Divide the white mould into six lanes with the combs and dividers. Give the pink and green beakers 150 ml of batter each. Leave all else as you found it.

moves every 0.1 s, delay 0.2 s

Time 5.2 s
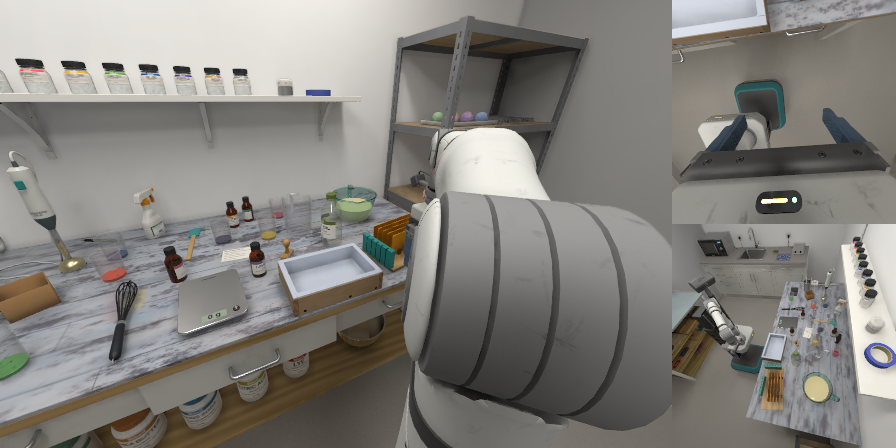C526 R553576362500600499593500538110e522519274 E477526

hold
B501500502
B502500506
B504500513
B506500522
B508500531
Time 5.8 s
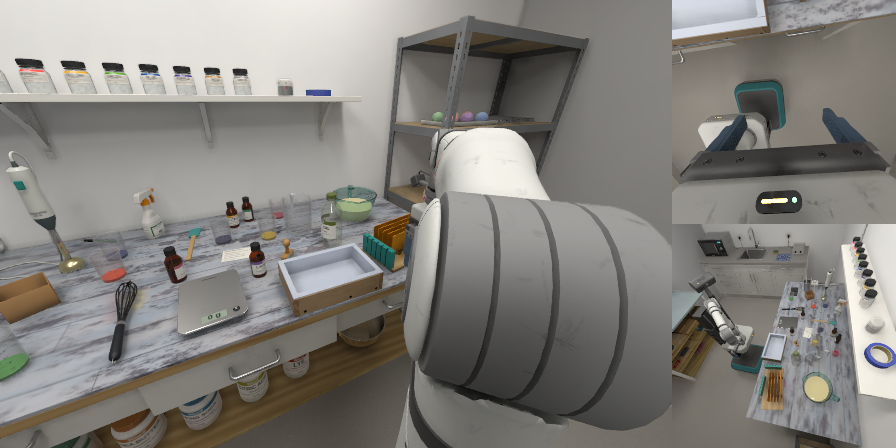C526 R553576362500600499593500538110e522519274 E477526

R499500500 B510500539
B512501547
B514501556
B516501563
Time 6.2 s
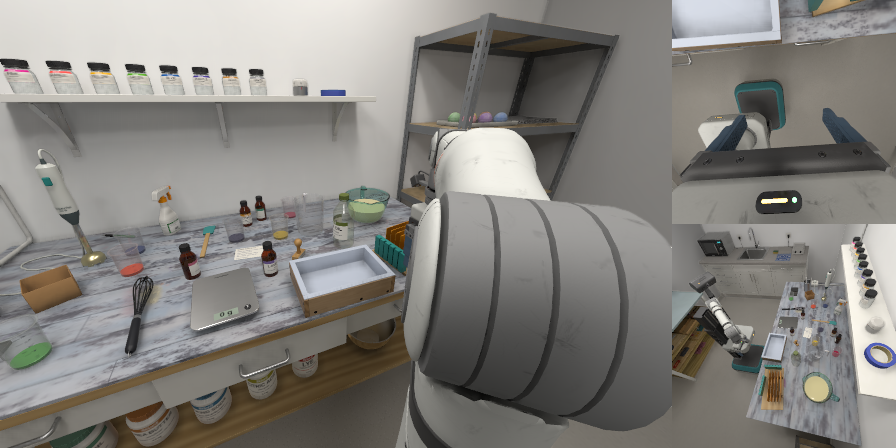C526 R553576362500600499593500538110e522519274 E477526

B517501571
R499500501 B518502578
B520502585
B522503591
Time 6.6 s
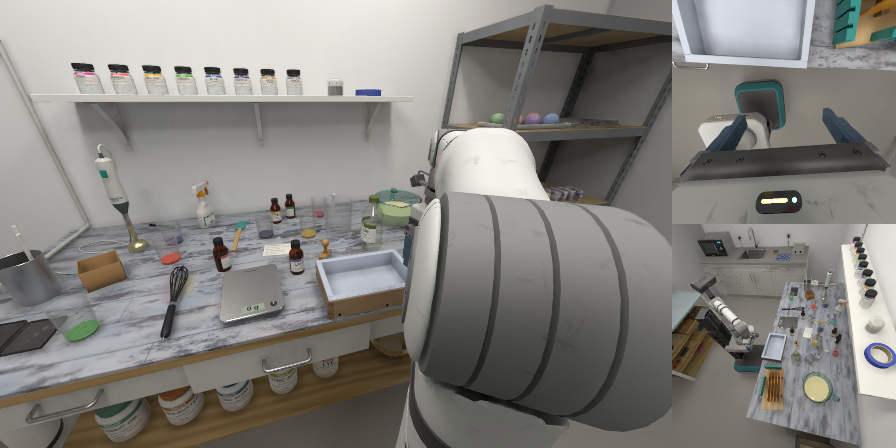C526 R553576362500600499593500538110e522519274 E477526

B523503595
R501500499 B524504601
B527506604
B526504606
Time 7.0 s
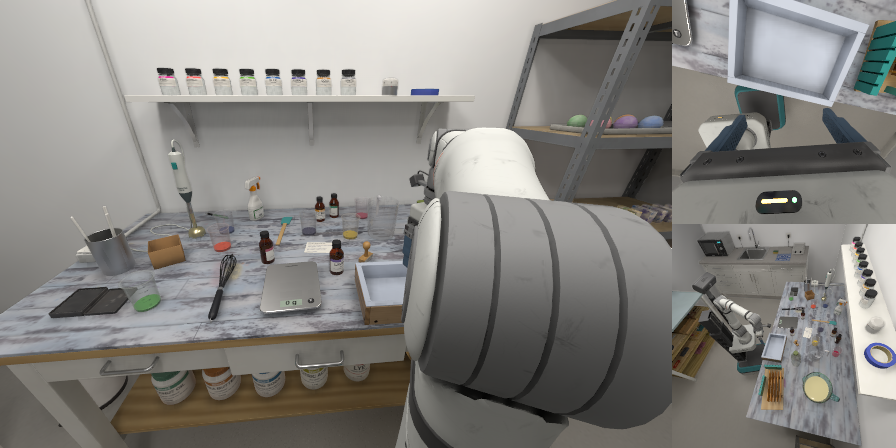C526 R552576362500600499593500538110e521519274 E477526

B528507608
B529508604
B526505604
B528509601
